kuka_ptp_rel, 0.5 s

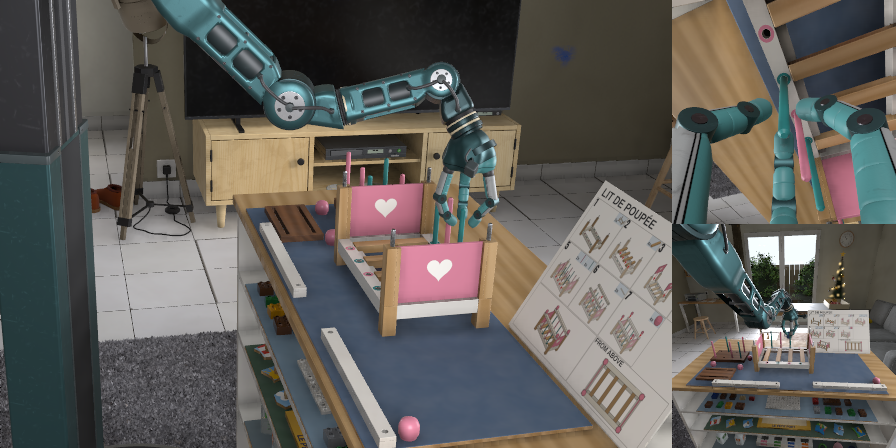R joints -5 39 67 -24 -74 -142, 636 11 165, -1 1 -100, -84 54 1, 25, tips 0 -21 152, 18 10 152, -18 10 152. Torso joints 745. Base. Camera 466 -1671 795, -3 93 -36, 100 5 4

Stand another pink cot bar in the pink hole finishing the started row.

PTP_REL {A1 -2.14, A2 2.44, A3 6.71, A4 0.08, A5 -8.70, A6 -2.71}
GRIP(25.7)
